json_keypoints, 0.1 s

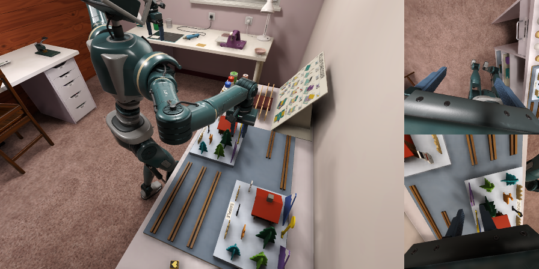R 206 -498 1035, 0 0 -100, -42 91 0, 35. L 338 244 1201, 0 0 -100, 0 -100 0, 110. Base. Camera -296 -812 1601, 49 51 -71, 73 -69 0
{"right": {"points": [205.7, -498.1, 1155.0, 217.5, -523.3, 1035.1, 194.1, -473.4, 1035.0]}, "left": {"points": [338.1, 243.5, 1320.9, 338.2, 178.6, 1200.9, 338.1, 308.6, 1201.0]}, "base": [0.0, 0.0, 0.000]}

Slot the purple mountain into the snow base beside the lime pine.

{"right": {"points": [220.7, -491.1, 1197.3, 239.4, -532.5, 1077.3, 201.1, -450.4, 1077.2]}, "left": {"points": [338.1, 243.6, 1320.9, 338.2, 178.6, 1200.8, 338.1, 308.6, 1200.9]}}
